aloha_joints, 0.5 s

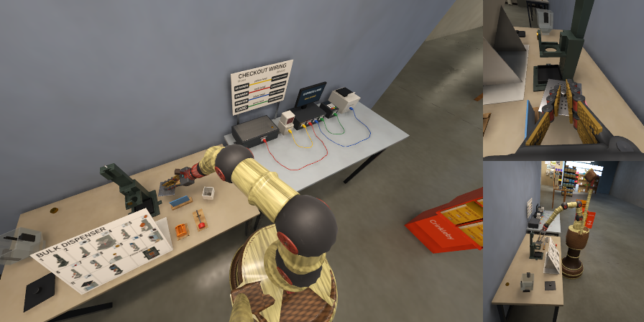R joints -23 15 73 58 98 49 28, 567 457 880, 12 86 -50, 99 -4 16, 12. Torso joints 234. Base. Camera 47 174 1715, 55 -17 -82, -29 -96 0
[-0.408, 0.270, 1.277, 1.016, 1.713, 0.847, 0.482, 0.09, 0.234, 0.000, 0.000, 0.000]

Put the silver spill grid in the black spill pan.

[-0.491, 0.516, 1.111, 0.866, 1.492, 0.968, 0.577, 0.00, 0.234, 0.000, 0.000, 0.000]
